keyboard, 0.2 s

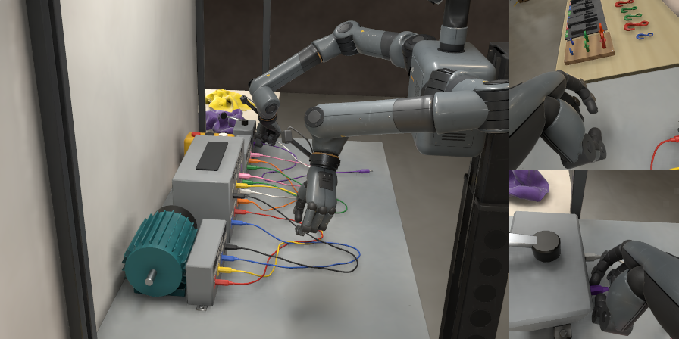R 26 811 2056, -36 93 4, 60 20 78, 0, tips 9 37 106, 25 59 109, 6 45 63, -14 43 56. L 101 645 1166, -36 93 10, -18 -17 97, 10, tips 17 -28 108, 26 -65 109, 6 -44 75, -13 -41 67. Base. Camera 847, 0 40 92, 100 -1 0

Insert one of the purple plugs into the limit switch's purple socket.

R> z3 thumb 2 -6 2 index 1 5 0 middle 0 -1 3 ring 0 -1 2
